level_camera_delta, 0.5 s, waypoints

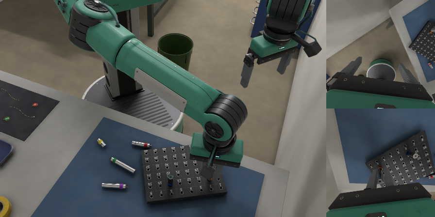R 126 674 388, 0 100 -1, -98 0 20, 20. L 271 550 605, 0 100 0, -90 0 -44, 110. Camera 729, 1 75 66, 100 -1 0

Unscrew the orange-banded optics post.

R500499499500638499500 L500500500
